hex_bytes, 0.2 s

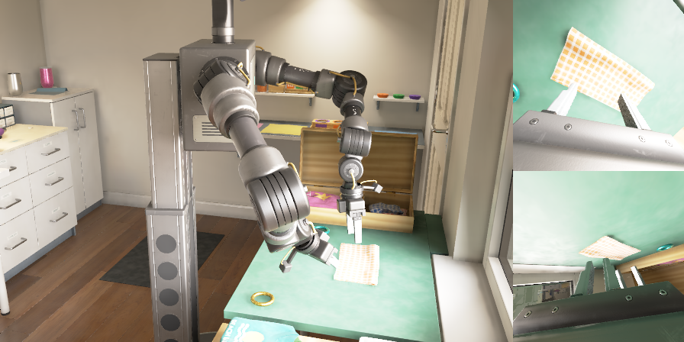R 206 657 1243, 57 67 47, -64 0 77, 18. L 302 660 1423, 10 99 -9, 7 -9 -99, 75. Base. Camera 742, 0 31 95, 100 -1 0

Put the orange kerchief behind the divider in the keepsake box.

8087CB7D881D7B081DD6D81488780F84E7BB98D51E800800800
